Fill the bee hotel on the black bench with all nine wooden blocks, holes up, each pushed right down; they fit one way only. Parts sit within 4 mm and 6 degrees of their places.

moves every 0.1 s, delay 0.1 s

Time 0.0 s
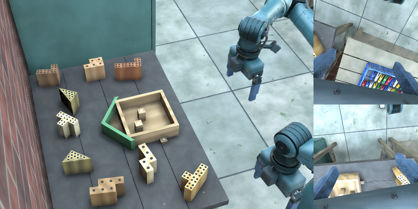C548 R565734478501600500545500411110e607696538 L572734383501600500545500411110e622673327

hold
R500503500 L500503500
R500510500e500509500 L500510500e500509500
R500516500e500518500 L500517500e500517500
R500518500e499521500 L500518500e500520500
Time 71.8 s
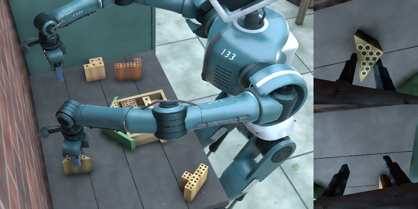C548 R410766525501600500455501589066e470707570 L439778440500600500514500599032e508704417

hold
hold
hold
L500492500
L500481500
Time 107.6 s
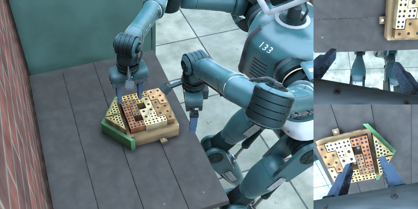C548 R479747476500600500405500467058e509697545 L525747459500600500493500600110e560668397

R499500500500500500540
R500501500500500500539
hold
hold
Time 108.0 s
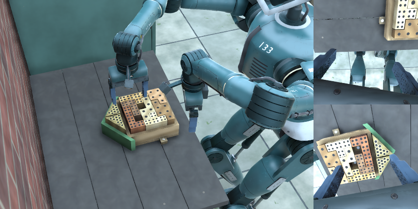C548 R479747477500600500405500467089e509697545 L525747459500600500493500600110e560668397

hold
hold
hold
hold
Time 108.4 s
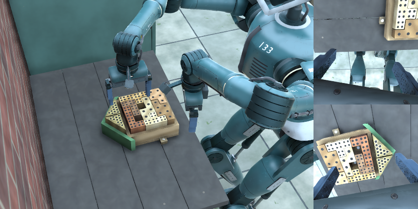C548 R479747477500600500405500467110e509697545 L525747459500600500493500600110e560668397

hold
hold
hold
hold
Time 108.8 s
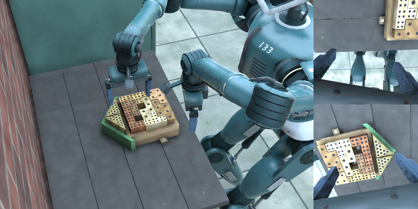C548 R479747477500600500405500467110e509697545 L525747459500600500493500600110e560668397

hold
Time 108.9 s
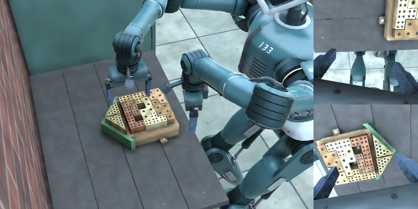C548 R479747477500600500405500467110e509697545 L525747459500600500493500600110e560668397

hold
hold
hold
hold
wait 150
done
